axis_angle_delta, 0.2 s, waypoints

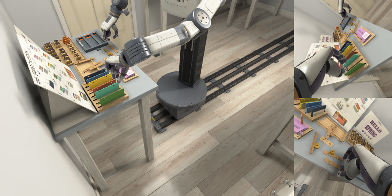R 475 -215 864, 0 0 -100, 98 -21 0, 12, tips 17 27 106, 18 64 108, 6 43 74, -10 40 66, -22 39 59. L 731 168 939, 28 -17 -95, 24 97 -10, 13, tips 15 -33 124, 23 -61 125, 7 -61 125, -10 -40 66, -21 -39 60. Base. Camera 1072 717 1467, -46 -51 -72, -69 72 -6

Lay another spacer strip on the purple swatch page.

right position: -0.1 -0.3 -3.1; rotation: -0.80 0.49 -0.34 0.3; gripper: 1.0; thumb: 0.0 0.3 0.0; index: -0.1 0.0 0.0; middle: 0.0 0.0 0.0; ring: 0.0 0.0 0.0; little: 0.1 0.0 0.0
left position: 0.1 0.1 -0.1; rotation: -0.96 0.24 -0.14 0.1; gripper: 1.4; thumb: 0.0 0.1 0.0; middle: 0.0 -0.1 0.0; ring: 0.0 0.0 0.0; little: 0.0 0.0 0.0
base: 0.0 0.0 0.0
